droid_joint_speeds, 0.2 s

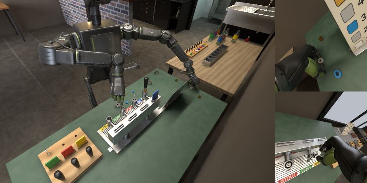R joints 107 22 -107 101 -112 88 -69, 523 -80 1026, 1 1 -100, 87 -50 0, 9, tips 15 29 125, 15 64 125, 7 43 70, -10 41 61, -21 39 56. L joints 69 68 -105 56 119 -21 -19, 508 594 796, 1 -1 -100, -99 -14 0, 11, tips 17 -28 107, 17 -66 108, 6 -43 74, -10 -40 66, -21 -39 59. Torso joints 441. Base. Camera 1001 -297 1590, -60 40 -69, 53 85 3

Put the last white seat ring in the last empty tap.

[0.08, 0.00, 0.07, -0.03, 0.09, 0.05, -0.08, 0.91, -0.001, 0.005, -0.001, 0.000, 0.000, 0.000, -0.002, 0.000, 0.005, 0.000, -0.001, 0.008, 0.002, 0.001, 0.006, -0.04, -0.02, 0.03, -0.04, 0.04, 0.00, -0.05, 0.91, 0.000, 0.000, 0.000, 0.004, 0.021, 0.000, 0.000, 0.000, 0.000, 0.000, 0.000, 0.000, 0.000, 0.000, 0.000, 0.000, 0.000, 0.000, 0.00]
